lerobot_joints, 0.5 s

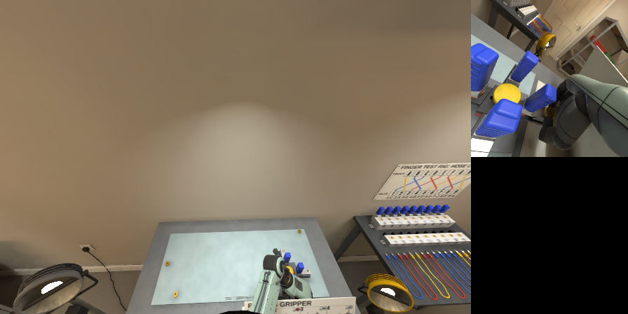R joints 21 -4 93 -38 -89 77, 371 -245 109, -13 2 -99, -18 -98 0, 13, tips 22 33 128, 25 77 130, 8 54 84, -13 50 75. Torso joints 835. Base. Camera 117 6 1071, 80 5 -60, 7 -100 0
{"j1.pos": 21.1, "j2.pos": -4.2, "j3.pos": 93.4, "j4.pos": -37.9, "j5.pos": -89.1, "j6.pos": 77.3, "grip.pos": 11, "thumb_x.pos": 22.2, "thumb_y.pos": 33.4, "thumb_z.pos": 128.2, "index_x.pos": 24.6, "index_y.pos": 77.0, "index_z.pos": 130.4, "middle_x.pos": 8.2, "middle_y.pos": 54.1, "middle_z.pos": 84.1, "ring_x.pos": -13.5, "ring_y.pos": 49.7, "ring_z.pos": 74.9, "t1.pos": 835.4, "forward.pos": 0.0, "left.pos": 0.0, "turn_left.pos": 0.0}

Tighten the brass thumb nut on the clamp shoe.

{"j1.pos": 21.1, "j2.pos": -4.2, "j3.pos": 93.4, "j4.pos": -37.9, "j5.pos": -89.1, "j6.pos": 77.2, "grip.pos": 2, "thumb_x.pos": 9.6, "thumb_y.pos": 41.1, "thumb_z.pos": 128.5, "index_x.pos": 36.2, "index_y.pos": 68.4, "index_z.pos": 129.6, "middle_x.pos": 8.2, "middle_y.pos": 54.2, "middle_z.pos": 83.7, "ring_x.pos": -13.4, "ring_y.pos": 49.7, "ring_z.pos": 74.1, "t1.pos": 835.4, "forward.pos": 0.1, "left.pos": 0.0, "turn_left.pos": 0.0}
